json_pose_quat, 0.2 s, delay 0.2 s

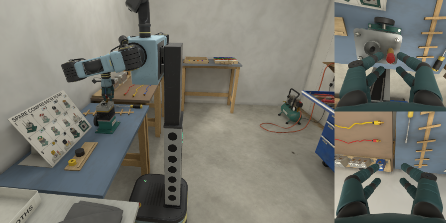R 369 -410 326, 32 -19 -93, 2 98 -19, 44, tips 19 -30 131, 19 30 131, -19 30 131, -19 -30 131. L 326 -52 209, 0 0 -100, 13 -99 0, 26, tips 18 21 131, 19 -21 131, -19 -21 131, -19 21 131. Base. Camera -204 1111 667, 11 -90 -42, -99 -12 0
{"right": {"position": [0.369, -0.410, 0.326], "rotation": [0.164, -0.004, 0.982, -0.096], "gripper": 0.044, "thumb": [0.019, -0.030, 0.131], "index": [0.019, 0.030, 0.131], "middle": [-0.019, 0.030, 0.131], "ring": [-0.019, -0.030, 0.131]}, "left": {"position": [0.326, -0.052, 0.209], "rotation": [0.000, 0.998, 0.065, -0.002], "gripper": 0.026, "thumb": [0.018, 0.021, 0.131], "index": [0.019, -0.021, 0.131], "middle": [-0.019, -0.021, 0.131], "ring": [-0.019, 0.021, 0.131]}, "base": [0.000, 0.000, 0.000]}

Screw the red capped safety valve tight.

{"right": {"position": [0.369, -0.411, 0.326], "thumb": [0.019, -0.031, 0.131]}, "left": {"position": [0.336, -0.066, 0.208], "rotation": [0.000, 0.846, 0.533, -0.002], "thumb": [0.018, 0.022, 0.131], "ring": [-0.019, 0.022, 0.131]}}
